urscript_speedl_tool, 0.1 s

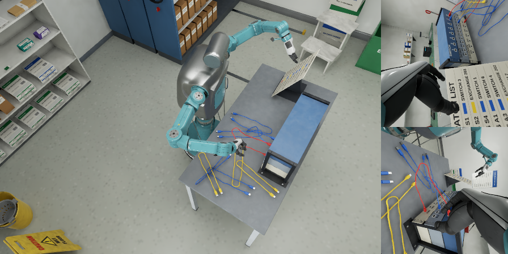R 193 1466 706, 53 82 -21, 37 0 93, 15, tips 15 26 124, 15 67 125, 7 44 74. L 585 1345 1332, 57 82 4, -7 0 100, 46, tips 15 -5 124, 15 -88 126, 6 -44 74. Base. Camera 2526, -7 85 52, 100 9 0

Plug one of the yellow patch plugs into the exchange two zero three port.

speedl(in_tool([0.000, 0.000, 0.000, 0.00, 0.00, 0.00]), a=5) # right
rq_move(216) # right
set_thumb([0.000, 0.000, 0.000]) # right
set_index([0.000, 0.000, 0.000]) # right
set_middle([0.000, 0.000, 0.000]) # right
speedl(in_tool([0.000, 0.000, 0.000, 0.00, 0.00, 0.00]), a=5) # left
rq_move(134) # left
set_thumb([0.000, 0.000, 0.000]) # left
set_index([0.000, 0.000, 0.000]) # left
set_middle([0.000, 0.000, 0.000]) # left
set_base([-0.041, -0.283, 0.22])
